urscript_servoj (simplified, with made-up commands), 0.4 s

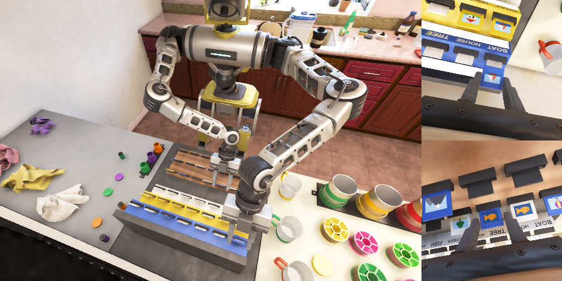R joints 80 -10 -120 85 -133 72 -66, 423 99 15, 54 0 -84, 1 100 0, 46. L joints 97 34 -109 75 78 -56 47, 634 211 163, 47 0 -88, 0 100 1, 38. Torso joints 393. Base. Camera 769 196 714, -60 -23 -76, -32 95 -3
right: servoj([1.3998, -0.1752, -2.0858, 1.4891, -2.3154, 1.2545, -1.1489])
right: rq_move(148)
left: servoj([1.6856, 0.5921, -1.9012, 1.3103, 1.3700, -0.9852, 0.8275])
left: rq_move(167)
set_torso([0.393])
set_base([0.000, 0.000, 0.0000])

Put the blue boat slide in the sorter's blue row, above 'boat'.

right: servoj([1.3961, -0.1765, -2.0882, 1.4850, -2.3176, 1.2523, -1.1483])
left: servoj([1.6758, 0.5849, -1.9206, 1.3010, 1.3762, -0.9657, 0.8296])
left: rq_move(176)
set_torso([0.395])
